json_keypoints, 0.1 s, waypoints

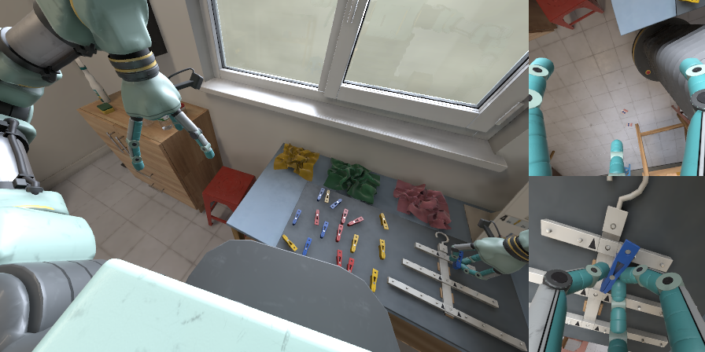R 428 -552 57, 4 7 -100, -44 -89 -8, 11, tips 0 -18 147, 8 7 144, -8 7 144. L 339 298 419, 0 0 -100, 0 -100 0, 142, tips 0 82 147, 71 -41 147, -71 -41 147. Base. Camera 99 21 679, 62 18 -76, 28 -96 0
{"right": {"points": [423.5, -560.4, 176.1, 434.5, -537.8, 57.8, 421.0, -565.4, 55.3], "thumb": [0.0, -18.3, 146.7], "index": [8.4, 7.3, 143.7], "middle": [-7.9, 7.2, 144.0]}, "left": {"points": [339.5, 298.5, 539.3, 339.3, 217.3, 419.3, 339.3, 379.4, 419.2], "thumb": [0.0, 82.0, 146.6], "index": [71.1, -41.0, 146.5], "middle": [-71.1, -41.0, 146.5]}, "base": [0.0, 0.0, 0.000]}

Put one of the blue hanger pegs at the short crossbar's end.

{"right": {"points": [399.2, -618.0, 159.9, 403.5, -598.1, 41.3, 399.0, -617.5, 39.5], "thumb": [0.0, -9.3, 142.7], "index": [4.9, 2.1, 141.0], "middle": [-4.3, 2.2, 141.3]}, "left": {"points": [339.4, 298.2, 539.3, 339.4, 217.0, 419.4, 339.4, 379.1, 419.2]}, "base": [-0.1, 0.1, -0.001]}
